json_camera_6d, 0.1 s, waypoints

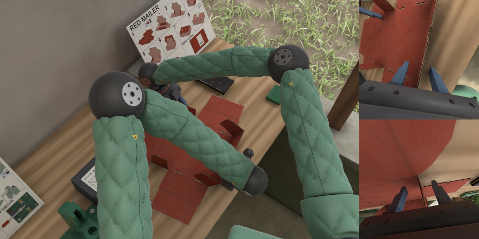R 11 -24 1401, 57 67 47, 43 -73 53, 60. L 140 188 1238, -35 4 94, 75 62 25, 50. Base. Camera 1149, 0 -59 -81
{"right": {"position": [0.011, -0.024, 1.401], "rotation": [-0.698, 0.101, 0.709, 0.431, -0.732, 0.528], "gripper": 0.060}, "left": {"position": [0.140, 0.188, 1.238], "rotation": [0.568, -0.785, 0.247, 0.746, 0.618, 0.248], "gripper": 0.050}, "base": [0.000, 0.000, 0.000]}

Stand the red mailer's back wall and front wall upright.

{"right": {"position": [0.013, -0.024, 1.400], "rotation": [-0.700, 0.096, 0.708, 0.429, -0.736, 0.524], "gripper": 0.060}, "left": {"position": [0.141, 0.188, 1.236], "rotation": [0.568, -0.786, 0.246, 0.747, 0.617, 0.248], "gripper": 0.050}, "base": [0.000, 0.000, 0.001]}
